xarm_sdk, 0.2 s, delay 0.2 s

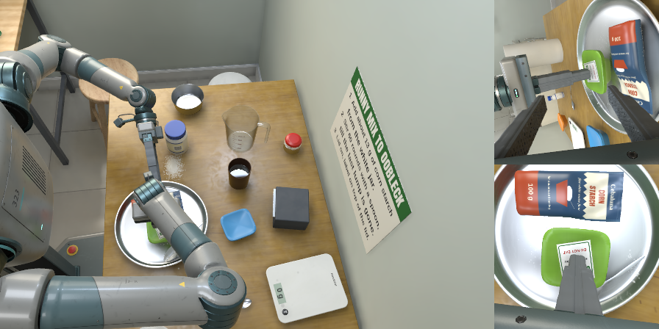R 364 26 61, 0 7 -100, 100 -5 0, 0. L 363 155 139, 4 -91 -41, -2 41 -91, 90. Base. Camera 470 -450 1237, 14 48 -87, 98 -19 6
right.set_servo_cartesian([364.3, 25.6, 61.0, -179.8, -4.0, 87.2])
right.set_gripper_position(0)
left.set_servo_cartesian([362.8, 154.7, 138.6, -114.2, -0.1, -177.7])
left.set_gripper_position(600)
base.move(0.0, 0.0, 0.0)

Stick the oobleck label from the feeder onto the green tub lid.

right.set_servo_cartesian([361.8, 25.8, 49.7, -179.9, 0.2, 87.3])
right.set_gripper_position(93)
left.set_servo_cartesian([364.0, 155.0, 144.8, -114.1, -0.2, -177.7])
